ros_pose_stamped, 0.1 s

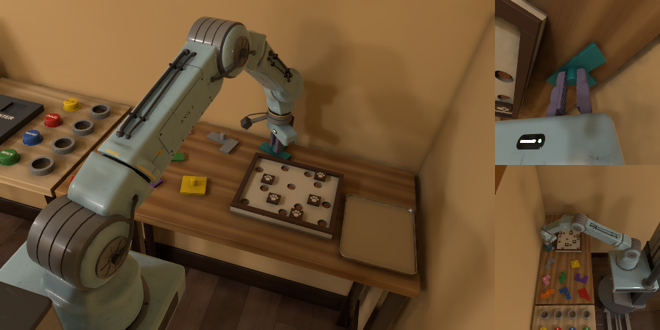R 673 -176 25, 1 1 -100, 73 69 1, 14. Base. Camera -249 -307 726, 74 16 -65, 28 -96 7
pose: {position: {x: 0.6728, y: -0.1756, z: 0.0251}, orientation: {x: 0.396, y: 0.918, z: 0.005, w: 0.001}}
gripper: {position: 0.0145}
base: {forward: 0.0000, left: 0.0000, turn_left: 0.000}

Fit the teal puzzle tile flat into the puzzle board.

pose: {position: {x: 0.6728, y: -0.1756, z: 0.0311}, orientation: {x: 0.395, y: 0.919, z: 0.005, w: 0.001}}
gripper: {position: 0.0049}
base: {forward: 0.0000, left: 0.0001, turn_left: 0.000}
